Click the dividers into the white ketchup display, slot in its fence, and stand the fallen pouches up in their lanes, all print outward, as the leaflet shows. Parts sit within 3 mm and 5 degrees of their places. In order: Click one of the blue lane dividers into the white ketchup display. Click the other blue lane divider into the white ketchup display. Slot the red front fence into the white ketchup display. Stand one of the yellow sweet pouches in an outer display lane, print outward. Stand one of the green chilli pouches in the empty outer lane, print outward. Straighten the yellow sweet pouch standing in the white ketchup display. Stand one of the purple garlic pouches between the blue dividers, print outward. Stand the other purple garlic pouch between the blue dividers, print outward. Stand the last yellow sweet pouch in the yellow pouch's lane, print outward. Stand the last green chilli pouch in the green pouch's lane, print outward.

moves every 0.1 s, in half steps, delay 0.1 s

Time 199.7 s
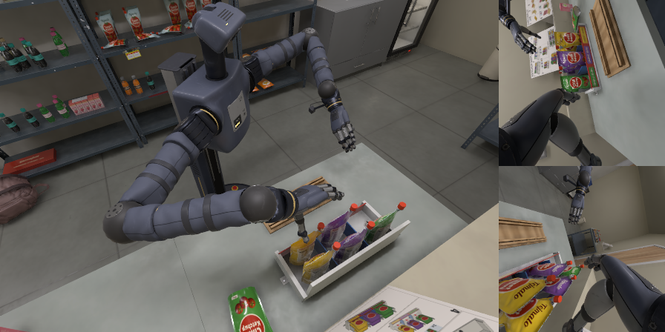C549 R535636325552583480557484581096t515481619i521613620m504613622r487614617l472611598e423618314 L591666429571564470539500592096t515519618i521388622m504387621r487386618l472388597e558612541

R488508490505502503500
R470516476510506507500
R450526460515510510500
R437534450520512513500
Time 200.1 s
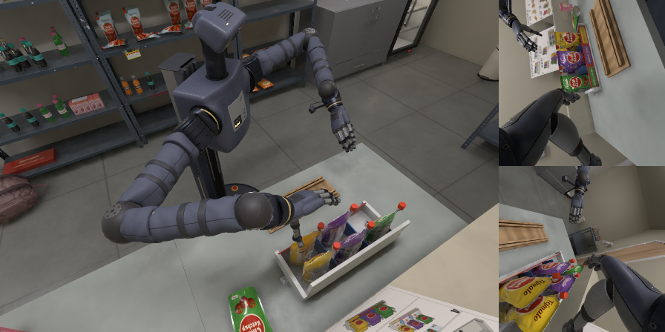C549 R531638322549586483560482578096t515481619i521613620m504613622r487614617l472611598e421620314 L591666429571564469539500592096t515519618i521388621m504387621r487386618l472388597e558612541

R429542444522512517500
R428544441524514518500
R431544438526514519500
R432546439526514522500
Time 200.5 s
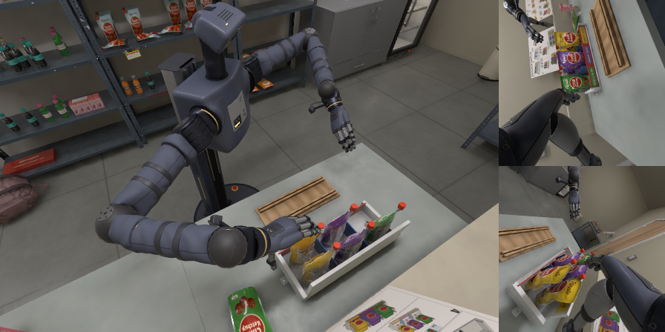C549 R516648309537593494569476568096t515481619i521613620m504613622r487614617l472611598e412627318 L591666429571564469539500592096t515519618i521388621m504387621r487386618l472388597e558612541

R437550440525514524500
R443552441525514524500
R451554447523514523500
R459556449523512523500
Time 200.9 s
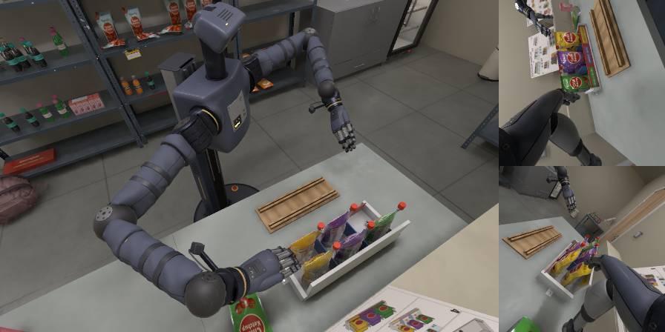C549 R502659297521597510580477556096t515481619i521613620m504613622r487614617l472611598e410628319 L591666429571564469539500592096t515519618i521388621m504387621r487386618l472388597e558612541

R465558451524512525500
R469562453524512525500
R472566455522512524500
R474568456522512524500
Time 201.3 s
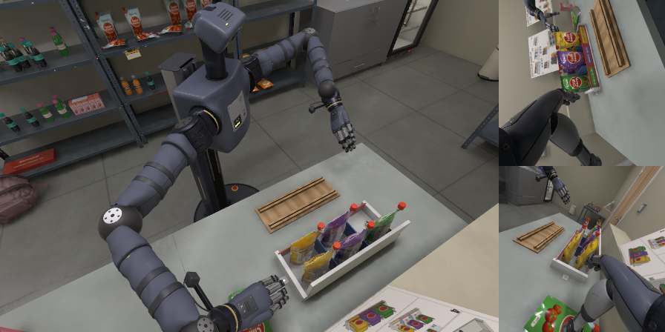C549 R493672287505596527588483544096t515481619i521613620m504613622r487614617l472611598e415625316 L591666429571564469539500592096t515519618i521388621m504387621r487386618l472388597e558612541

R476572460521512523500
R480572465517510521500
R486556477512506515500
R493536488507502507500e538520494 Le500498500
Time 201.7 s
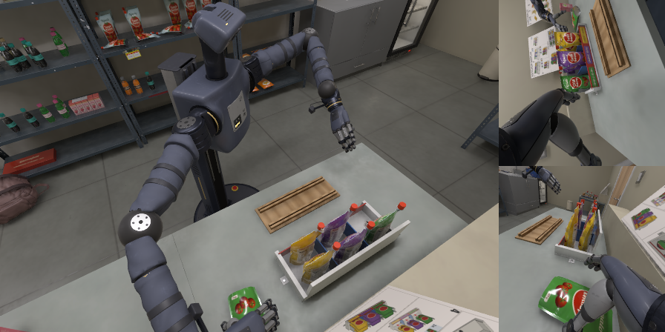C549 R488687280493591541593491535096t515481619i521613620m504613622r487614617l472611598e430624312 L591666429571564470539500592096t515519618i521388621m504387621r487386618l472388597e558612541

R496518495e516518498
R497508498e502512501
R500500500499500502500e500502500
hold
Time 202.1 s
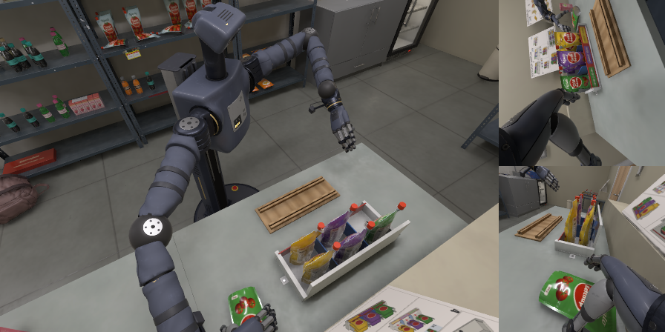C549 R487691279491590543594492534096t515481619i521613620m504613622r487614617l472611598e435627311 L591666429571564470539500592096t515519618i521388621m504387621r487386618l472388597e558611541

R502500501500500500500
hold
hold
R500520500
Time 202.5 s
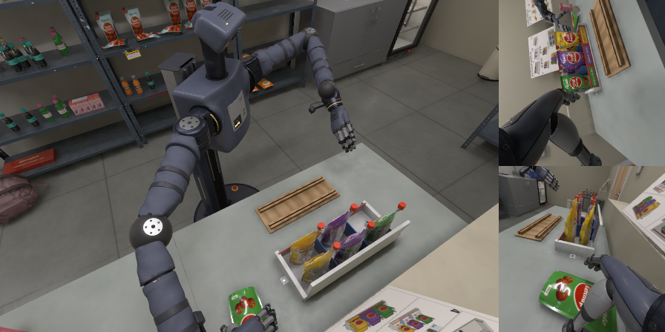C549 R488691279491590544594493534096t515481619i521613620m504613622r487614617l472611598e435627311 L591666429571564470539500592096t515519618i521387621m504387621r487386618l472388597e558611541

R500540500
R502552501
R500552500e515530503
R500540500e509530504
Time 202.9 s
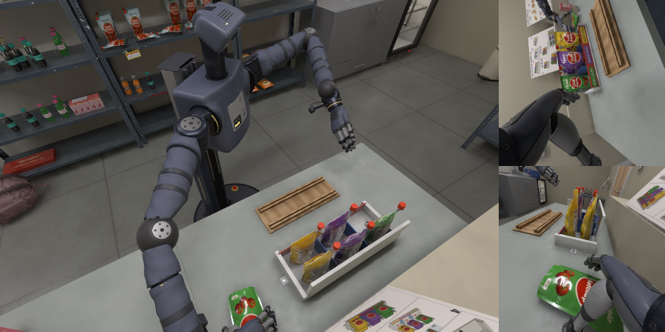C549 R488699279491590544594493534096t515481619i521613620m504613622r487614617l472611598e438630311 L591666429571564470539500592096t515519618i521387621m504387621r487386618l472388597e558611541

R498526499
R500512500
hold
Li500497498
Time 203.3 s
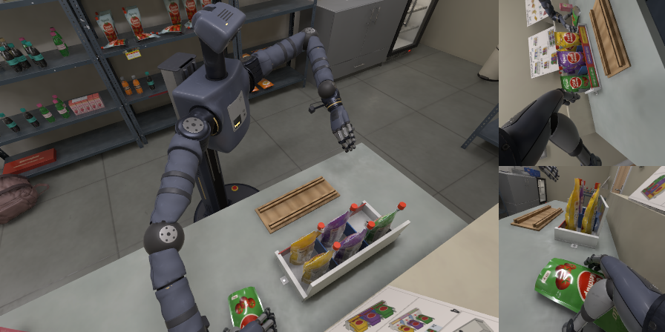C549 R488704279491590544594492534096t515481619i521613620m504613622r487614617l472611598e440635311 L591666429571564470539500592096t515519618i521387621m504387621r487386618l472388597e558611541

hold
Rt499499500i501494503m500490503r500491504l499496503
Rt500508504i501485504m500485502r500485504l500492506
Rt501511505i501485504m499485502r500485504
Rt503515505i500485503m500485501r500485503l501493504
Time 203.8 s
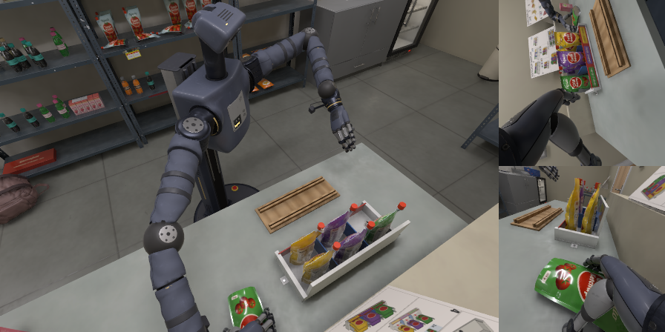C549 R488704279491590543594493534096t514481620i521607622m504605624r487607620l471608600e440634311 L591666429571564470539500592096t515519618i521388622m504387621r487386618l472388597e558611541

Rt503518504i500485502m500487501r500486501l501495503
Rt503517503i500485502m500488501
Rt502519502i500485501m500488501r500492500
Rt502518500i499487500m500489500r500490499
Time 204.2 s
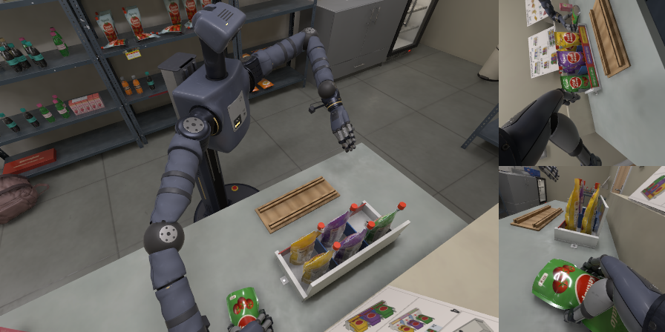C549 R488704279491590543594492534076t517498625i522590625m504589625r487592622l472600605e440634311 L591666429571564470539500592096t515519618i521388622m504387621r487386618l472388597e558611541

Rt502518499r501487499
Rt502516499r501487499
Rr501489499
Ri500494500m500498500r500494500
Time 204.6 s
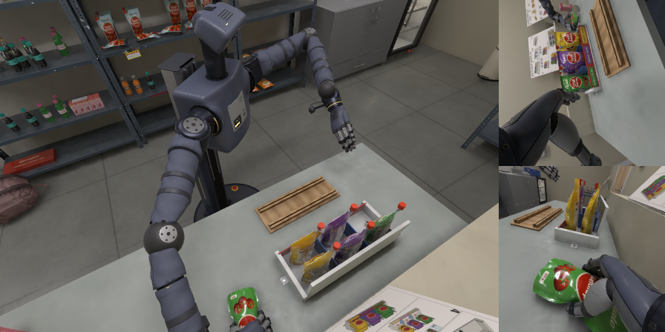C549 R488704279491590543594492534056t519510625i521584625m504580625r488582621l472599605e440635311 L591666429571564470539500592096t515519618i521388622m504387621r487386618l472388597e558611541

Rr499500501
Rr498507501
Rr498512501
Rr497515500
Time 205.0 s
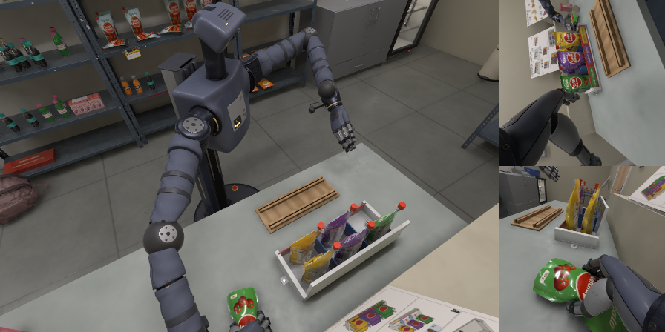C549 R487704279491590543594492534055t520511625i521583625m504579625r488581622l472599605e440634311 L591666429571564469539500592096t515519618i521388622m504387621r487386618l472388597e558611541

Rr498514499
Rr499507498
R502498501r501497499
R500486500e489502502
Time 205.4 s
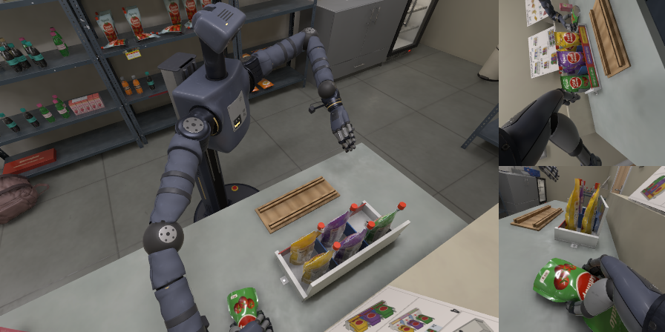C549 R488704279491590543594492534055t520512625i521583625m504580626r486597621l472599605e440634311 L591666429571564470539500592096t515519618i521388622m504387621r487386618l472388597e558611541

R500468500r501496500
R497452505493498500500
R496440514482496498500
R490442522472492499500
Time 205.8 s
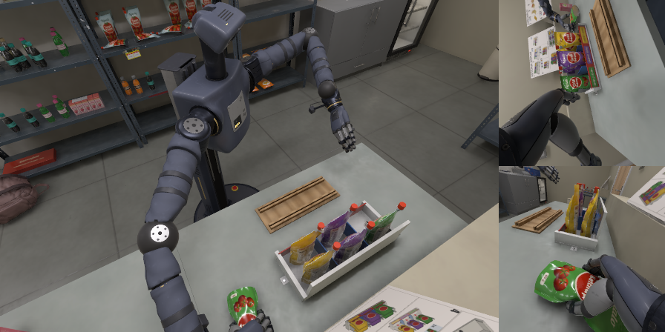C549 R487699279491590542593494535054t520512625i521583625m504580626r487592621l472599605e435632312 L591666429571564470539500592096t515519618i521388622m504387621r487386618l472388597e558611541

R491450525468490498500
R492456519465490499500
R494462513465490499500
R495464508465490499500
